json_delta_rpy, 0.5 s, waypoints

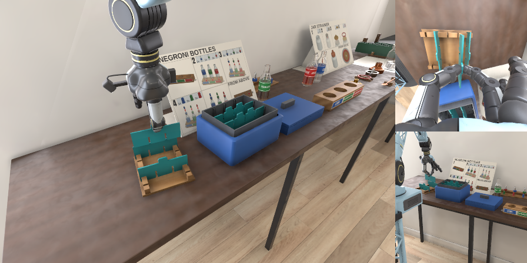R 757 269 146, 12 -3 -99, 96 -24 13, 0, tips 0 -10 175, 30 109 169, 0 10 177, -30 108 170. Camera 281 448 452, 69 -46 -56, -57 -82 -3

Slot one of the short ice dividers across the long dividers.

{"arm": {"position": {"x": -22.1, "y": -118.8, "z": 70.0}, "rotation": {"roll": 1.3, "pitch": 0.1, "yaw": -26.3}, "thumb": {"thumb_x": 0.0, "thumb_y": 23.1, "thumb_z": -12.9}, "index": {"index_x": 0.0, "index_y": -11.4, "index_z": 6.8}, "middle": {"middle_x": 0.0, "middle_y": -37.1, "middle_z": -22.7}, "ring": {"ring_x": 0.0, "ring_y": -10.6, "ring_z": 5.3}}}
